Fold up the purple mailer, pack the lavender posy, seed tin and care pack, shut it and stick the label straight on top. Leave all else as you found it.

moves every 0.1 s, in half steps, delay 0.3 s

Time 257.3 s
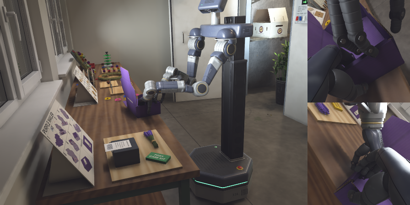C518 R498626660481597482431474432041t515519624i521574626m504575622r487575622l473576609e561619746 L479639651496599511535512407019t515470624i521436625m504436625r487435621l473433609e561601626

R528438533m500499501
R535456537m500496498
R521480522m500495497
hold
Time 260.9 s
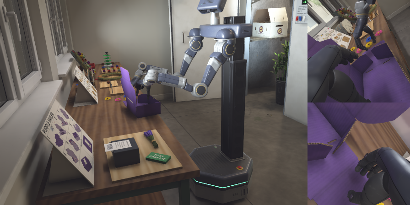C518 R449639738498600497426496432041t515519624i521574626m504574626r487575622l473576609e541612758 L475613675483592536538540417096t515512623i521394624m504394625r487393622l472395602e562604632

R535516508500510500500t500501500
R551514512498514499500
R560514515501516498500t504493502
R565512514501518498500t504490502
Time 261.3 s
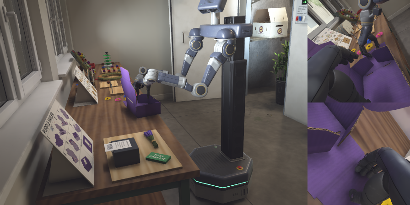C518 R452644739497600498424496435034t512525623i521574626m504574626r487575622l473576609e545614757 L475613676483592537538540417096t515512623i521394624m504394625r487393622l472395602e562604633

R563512511499518498500t504487503
R556512509499516498500t504485503
R545512509499512498500t504484503
R530514504t504483502
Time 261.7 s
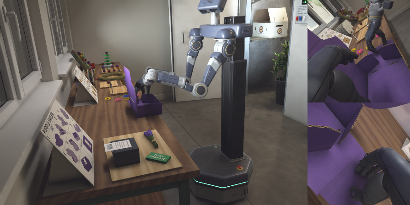C518 R462644741496600498417496444032t514528623i521574626m504574626r487575622l473576609e555618756 L475613676483592537538540417096t515512623i521394624m504394625r487393622l472395602e562604633

R516514502501502498500t503484502
Rt503483501
R510516501t502484501
Rt502485501
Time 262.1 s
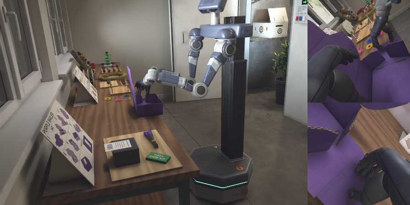C518 R468644742496600499413496450037t516523624i521574626m504574626r487575622l473576609e564620755 L475613676483592537538540417096t515512623i521394624m504394625r487393622l472395602e562604633

hold
hold
Rt502489500
Rt501491500
